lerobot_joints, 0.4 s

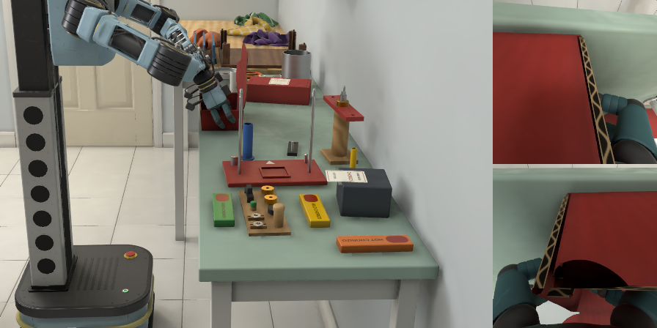R joints 67 33 -95 111 37 -80 -3, 473 -79 13, 47 -4 -88, 2 100 -3, 20, tips 19 -12 109, 19 24 109, -19 19 109, -19 -13 109. L joints 61 43 -93 117 26 -80 -5, 474 135 9, 55 8 -83, -5 100 7, 3, tips 19 7 108, 19 -12 105, -19 -12 107, -19 7 108. Torso joints 657. Base. Camera 327 -2090 644, 9 93 -35, 100 -9 2
{"right_j1.pos": 67.2, "right_j2.pos": 32.8, "right_j3.pos": -95.3, "right_j4.pos": 110.8, "right_j5.pos": 36.9, "right_j6.pos": -79.9, "right_j7.pos": -3.5, "right_grip.pos": 18, "right_thumb_x.pos": 18.8, "right_thumb_y.pos": -12.4, "right_thumb_z.pos": 109.4, "right_index_x.pos": 18.6, "right_index_y.pos": 23.7, "right_index_z.pos": 109.2, "right_middle_x.pos": -18.6, "right_middle_y.pos": 19.2, "right_middle_z.pos": 109.3, "right_ring_x.pos": -18.6, "right_ring_y.pos": -13.2, "right_ring_z.pos": 109.5, "left_j1.pos": 61.3, "left_j2.pos": 42.7, "left_j3.pos": -93.1, "left_j4.pos": 117.0, "left_j5.pos": 26.0, "left_j6.pos": -79.6, "left_j7.pos": -4.8, "left_grip.pos": 2, "left_thumb_x.pos": 18.6, "left_thumb_y.pos": 7.0, "left_thumb_z.pos": 107.8, "left_index_x.pos": 18.6, "left_index_y.pos": -11.8, "left_index_z.pos": 105.2, "left_middle_x.pos": -18.6, "left_middle_y.pos": -12.1, "left_middle_z.pos": 107.4, "left_ring_x.pos": -18.6, "left_ring_y.pos": 7.0, "left_ring_z.pos": 107.6, "t1.pos": 657.1, "forward.pos": 0.0, "left.pos": 0.0, "turn_left.pos": 0.0}

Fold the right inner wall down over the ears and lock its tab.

{"right_j1.pos": 67.2, "right_j2.pos": 32.9, "right_j3.pos": -95.4, "right_j4.pos": 110.6, "right_j5.pos": 37.0, "right_j6.pos": -79.7, "right_j7.pos": -3.7, "right_grip.pos": 0, "right_thumb_x.pos": 18.8, "right_thumb_y.pos": -1.3, "right_thumb_z.pos": 98.1, "right_index_x.pos": 18.6, "right_index_y.pos": 0.4, "right_index_z.pos": 95.1, "right_middle_x.pos": -18.6, "right_middle_y.pos": -3.7, "right_middle_z.pos": 94.3, "right_ring_x.pos": -18.6, "right_ring_y.pos": 5.6, "right_ring_z.pos": 94.0, "left_j1.pos": 59.9, "left_j2.pos": 42.4, "left_j3.pos": -94.8, "left_j4.pos": 117.0, "left_j5.pos": 20.2, "left_j6.pos": -79.5, "left_j7.pos": -1.9, "left_grip.pos": 0, "left_thumb_x.pos": 18.6, "left_thumb_y.pos": -3.8, "left_thumb_z.pos": 97.8, "left_index_x.pos": 18.6, "left_index_y.pos": 0.5, "left_index_z.pos": 94.6, "left_middle_x.pos": -18.6, "left_middle_y.pos": 3.9, "left_middle_z.pos": 94.3, "left_ring_x.pos": -18.6, "left_ring_y.pos": -8.5, "left_ring_z.pos": 92.7, "t1.pos": 656.1, "forward.pos": 0.1, "left.pos": 0.0, "turn_left.pos": 0.0}
